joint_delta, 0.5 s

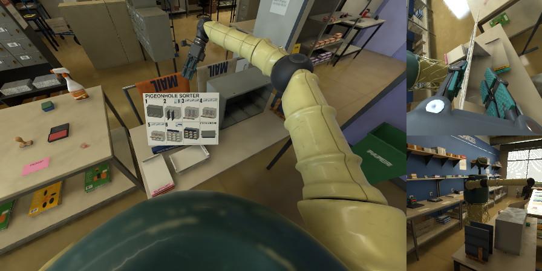R joints 98 2 85 48 -41 -98 -36, 827 194 385, -52 36 -77, 83 3 -55, 40. Torso joints 763. Base. Head 8 51. Camera 126 9 765, 62 8 -78, 14 -99 0

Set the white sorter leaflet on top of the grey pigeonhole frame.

R492442479423500397434500 B500500500 E501500
